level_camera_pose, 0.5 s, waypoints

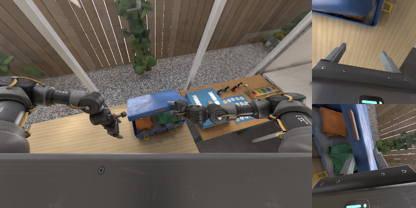R 90 585 343, -55 61 57, -18 -75 64, 50. L -231 654 217, 13 99 3, 28 -1 -96, 96. Base. Head 0 58. Camera 838, 0 85 53, 100 0 0
R523646336445561557482425564050 L442664304513599503528499404096 B500500500 E500500

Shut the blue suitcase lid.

R525659328445561557482424563050 L442664304512599503528500404096 B500500499
